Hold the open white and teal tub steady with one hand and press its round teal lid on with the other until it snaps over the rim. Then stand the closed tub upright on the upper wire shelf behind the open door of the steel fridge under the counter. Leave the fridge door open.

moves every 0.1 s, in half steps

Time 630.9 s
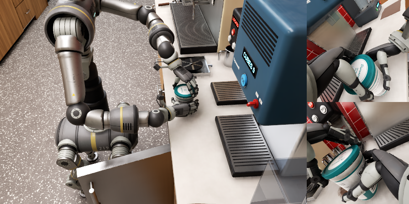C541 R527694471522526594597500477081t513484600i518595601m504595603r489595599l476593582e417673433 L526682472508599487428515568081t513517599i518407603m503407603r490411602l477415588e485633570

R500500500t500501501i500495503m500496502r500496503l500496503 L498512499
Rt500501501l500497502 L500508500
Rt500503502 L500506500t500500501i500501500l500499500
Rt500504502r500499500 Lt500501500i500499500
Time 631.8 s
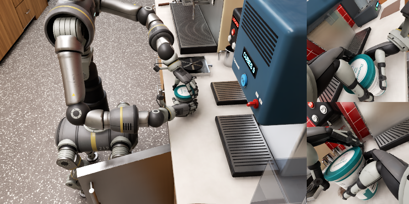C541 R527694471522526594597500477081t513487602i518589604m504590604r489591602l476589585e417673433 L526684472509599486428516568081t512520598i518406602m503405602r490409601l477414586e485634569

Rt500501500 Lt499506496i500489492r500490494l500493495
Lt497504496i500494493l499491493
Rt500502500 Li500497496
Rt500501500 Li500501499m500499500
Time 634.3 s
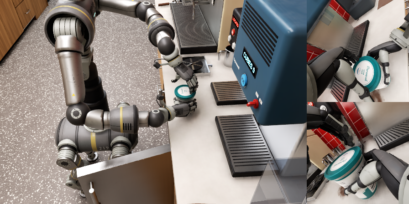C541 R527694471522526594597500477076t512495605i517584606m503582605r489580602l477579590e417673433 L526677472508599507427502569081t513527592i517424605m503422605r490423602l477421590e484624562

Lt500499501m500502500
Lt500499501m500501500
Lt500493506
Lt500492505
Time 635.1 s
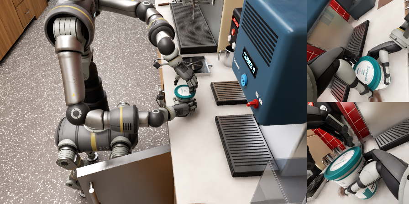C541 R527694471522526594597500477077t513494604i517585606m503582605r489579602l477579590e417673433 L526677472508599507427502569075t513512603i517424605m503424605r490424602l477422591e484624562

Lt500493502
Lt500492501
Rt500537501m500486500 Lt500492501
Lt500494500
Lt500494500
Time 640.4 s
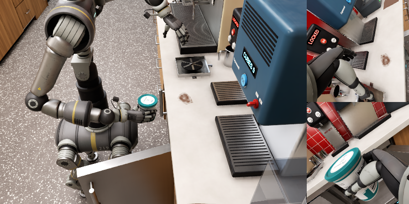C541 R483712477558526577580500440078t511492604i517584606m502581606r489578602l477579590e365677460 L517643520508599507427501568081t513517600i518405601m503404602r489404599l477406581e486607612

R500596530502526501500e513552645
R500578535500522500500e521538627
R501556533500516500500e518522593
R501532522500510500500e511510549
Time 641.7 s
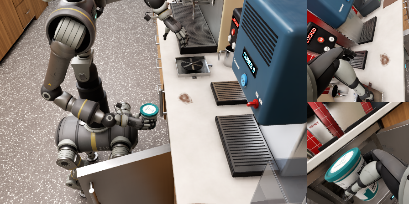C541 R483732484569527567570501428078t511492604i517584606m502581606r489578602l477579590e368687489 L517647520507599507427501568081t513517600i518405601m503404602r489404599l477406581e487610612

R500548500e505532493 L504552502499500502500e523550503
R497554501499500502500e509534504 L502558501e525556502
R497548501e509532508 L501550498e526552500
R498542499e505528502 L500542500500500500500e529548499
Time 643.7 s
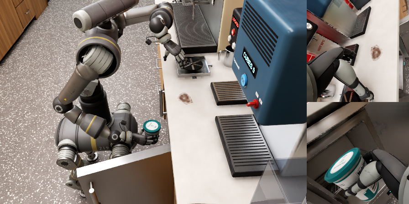C541 R486762484569526567570501428078t511492604i517585606m502580606r489578602l477579590e376709489 L517675520508599507427501568081t513517600i518405601m503404602r489404599l477406581e509643611

R571530503498504499500
R583536504498504499500
R592536505500504500500
R593534506500506500500e583546499
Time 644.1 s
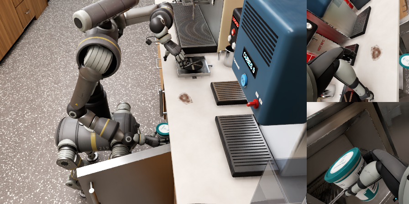C541 R505770485572526565567500426078t511492604i517585606m502580606r489578602l477579590e391719490 L517675520508599507427501568081t513517600i518405601m503404602r489404599l477406581e509643611

R597530508500506500500
R597526508500506500500
R598522510501506498500e591532503
R598520510503506499500e592526499
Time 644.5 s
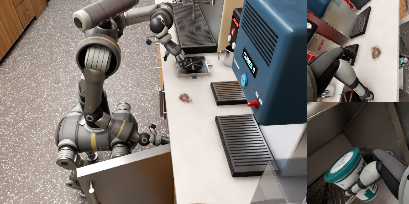C541 R526775487575524562564500423078t511492604i517585606m502580606r489578602l477579590e410727491 L517675520508599507426501568081t513517600i518405601m503404602r489404599l477406581e509643611

R598516510503504499500e596520501
R598512510502504496500e600514502
R594512510502504496500e600508502
R586514509503504499500e594502504 L500502500
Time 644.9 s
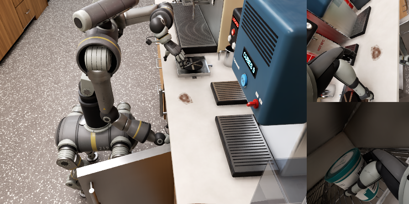C541 R547779490577521560562500421078t511492604i517585606m502580606r489578602l477579590e431730492 L517675520508599507427501568081t513517600i518405601m503404602r489404599l477406581e509643611

R567514506503504499500e580496502
R547514503e563494501
R528516501e544494500
R514516502e531496498
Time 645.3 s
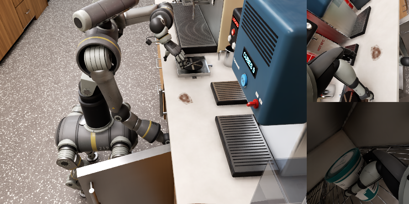C541 R556782491578521559561500420078t511492604i517585606m502580606r489578602l477579590e446729492 L517675520508599507427501568081t513517600i518405601m503404602r489404599l477406581e509643611

R504516500e521498496
R500512500e514498497
Re507500499
R498508499
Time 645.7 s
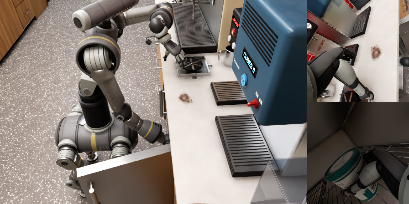C541 R557784491578520559561499421078t513492604i518584606m503580606r489577602l477579590e449728492 L517675520508599507427501568081t513517600i518405601m503404602r489404599l477406581e509643611

hold
hold
Rt500528503i499490502m501491500r500497500
Rt499509502i500497501m500497500r500499500
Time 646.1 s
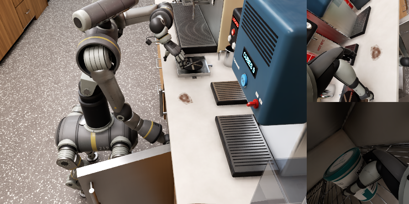C541 R557784491578520559561499421078t515491604i518584606m504580606r489577602l477579590e449728492 L517675520508599507427501568081t513517600i518405601m503404602r489404599l477406581e509643611

Rt499500500i500501500m500501500r500501500
Rt499500500l500501500
R498504499t499500499i500502499m500501500r500501500l501500500
Rt499500499i500502499m500502500r500502500l500501500
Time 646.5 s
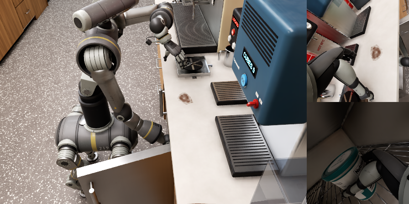C541 R557785491578521559561500420081t514489603i518585606m503581606r489578602l477579590e449728492 L517675520508599507427501568081t513517600i518405601m503404602r489404599l477406581e509643611

Rt499497498i500504498m500504500r500504500l500503499
Rt499492496i500510496m500509500r500508500l500506497
Ri500513494m500511497r500511499l500506497
Ri500512494m500510497r500512497l500506497
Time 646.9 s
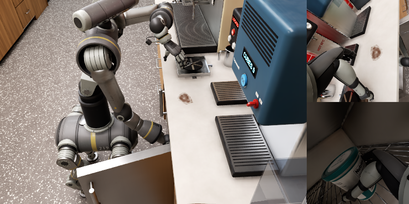C541 R557785491578521559561500420081t513483599i518592603m503590605r489588602l477584588e449728492 L517675520508599507427501568081t513517600i518405601m503404602r489404599l477406581e509643611

R500500500t500499500i500507496r500510497
Rt500501501i500504498l500506496
R497500497t500501500i500505497m500503498r500504498
R480496485t499497498i500507495m500506496r500506496l500508494
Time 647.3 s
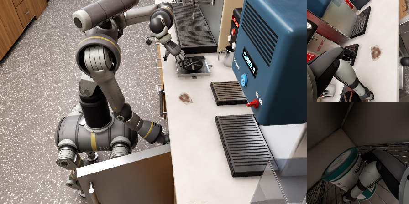C541 R556784490578521559561500420081t513483600i518595602m503595602r489596599l477589585e449728492 L517675520508599507427501568081t513517600i518405601m503404602r489404599l477406581e509643611

R460494472i500507495e452508499
R447492466i500506496e441510500
R443490466t500498499e435506498
R433486473i500504497l499503498
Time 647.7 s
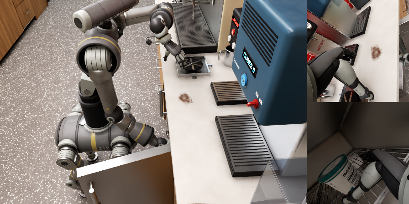C541 R545782483578521559561500420081t512479598i518599600m503600599r489601596l477595580e437730491 L517675520508599507427501568081t513517600i518405601m503404602r489404599l477406581e509643611

R423478482497498501500
R409472493497496501500i500503497
R401468502498494504500i500503497
R396468507498494504500
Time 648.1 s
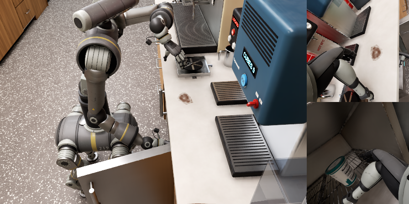C541 R525776482575524561563500422081t512479598i518599600m503600599r489601596l476597579e415728488 L517675520508599507427501568081t513517600i518405601m503404602r489404599l477406581e509643611

R396466507499494502500e392468488
R398466508499494502500e400462489
R405468507499494502500e409458493
R424474504499496502500e431464498
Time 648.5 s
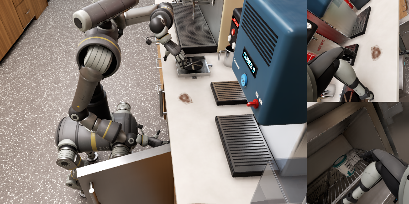C541 R504769483572526564566501425081t512479598i517599600m503600599r489601596l476597579e393721486 L517675520508599507427501568081t513517600i518405601m503404602r489404599l477406581e509643611

R446484503e452472499
R475492502500498500500e478486501
R491498500e495496502
hold
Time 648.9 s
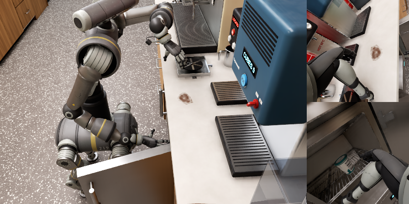C541 R498768483572526565567501426081t512479598i517599600m503600599r489601596l476597579e387717486 L517675520508599507427501568081t513517600i518405601m503404602r489404599l477406581e509643611

hold
hold
hold
hold
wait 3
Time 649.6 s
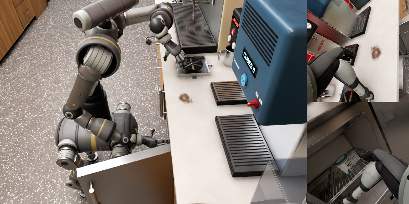C541 R498768483572526565567501426081t512479598i517599600m503600599r489601596l476597579e387717486 L517675520508599507427501568081t513517600i518405601m503404602r489404599l477406581e509643611

hold
hold
hold
hold
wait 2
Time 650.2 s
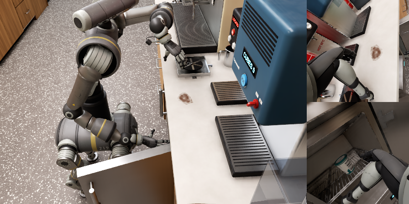C541 R498768483572526565567501426081t512479598i517599600m503600599r489601596l476597579e387717486 L517675520508599507427501568081t513517600i518405601m503404602r489404599l477406581e509643611

done
